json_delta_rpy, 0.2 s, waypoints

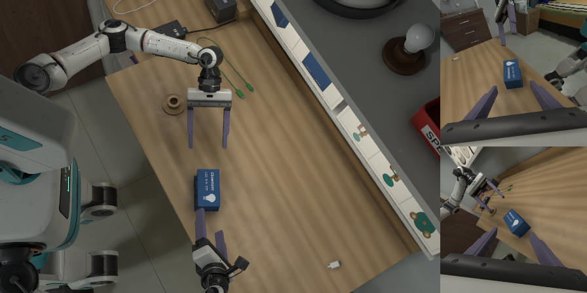R 495 -104 136, 5 82 -57, 54 -50 -68, 90. L 511 145 121, -5 -76 -65, -100 7 -1, 90. Base. Camera 374 -364 1373, 13 37 -92, 99 -9 10

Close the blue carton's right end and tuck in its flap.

{"done": true}
